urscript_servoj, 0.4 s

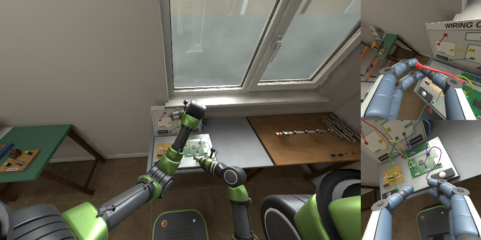R joints 3 -31 144 47 -69 91, 403 -155 1002, 62 5 -79, -22 -95 -23, 28, tips 0 -23 145, 12 22 146, -12 21 147. L joints -38 33 97 -24 -101 117, 618 -1 1128, 43 69 -58, 39 -73 -57, 0, tips 0 7 142, 12 -14 148, -12 4 141. Torso joints 664. Base. Camera 111 -7 1668, 67 -5 -74, -7 -100 0
servoj([0.0607, -0.5463, 2.5107, 0.8170, -1.2034, 1.5850]) # right
rq_move(199) # right
set_thumb([0.000, -0.023, 0.145]) # right
set_index([0.012, 0.022, 0.146]) # right
set_middle([-0.012, 0.021, 0.147]) # right
servoj([-0.6637, 0.5718, 1.6877, -0.4241, -1.7611, 2.0422]) # left
rq_move(255) # left
set_thumb([0.000, 0.007, 0.142]) # left
set_index([0.012, -0.014, 0.148]) # left
set_middle([-0.012, 0.004, 0.141]) # left
set_torso([0.664])
set_base([0.000, 0.000, 0.0000])

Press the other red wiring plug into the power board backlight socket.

rq_move(200) # right
set_thumb([0.000, -0.017, 0.128]) # left
set_index([0.012, 0.014, 0.134]) # left
set_middle([-0.012, 0.015, 0.134]) # left
set_base([0.000, 0.000, 0.0001])
